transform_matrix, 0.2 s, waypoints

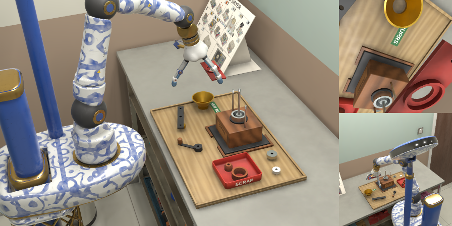R 498 156 202, 27 0 -96, 96 -3 27, 142, tips 0 -112 126, 72 39 145, -72 38 145. Base. Camera -11 -1308 1115, 20 80 -57, 96 -28 -6
matrix: 0.024 0.962 0.270 0.498 1.000 -0.026 0.004 0.156 0.011 0.270 -0.963 0.202; gripper: 0.142; thumb: 0.000 -0.112 0.126; index: 0.072 0.039 0.145; middle: -0.072 0.038 0.145
base: 0.000 0.000 0.000

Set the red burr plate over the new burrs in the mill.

matrix: 0.014 0.961 0.277 0.509 1.000 -0.015 0.002 0.110 0.006 0.277 -0.961 0.222; thumb: 0.000 -0.111 0.126; index: 0.060 0.037 0.149; middle: -0.061 0.036 0.148
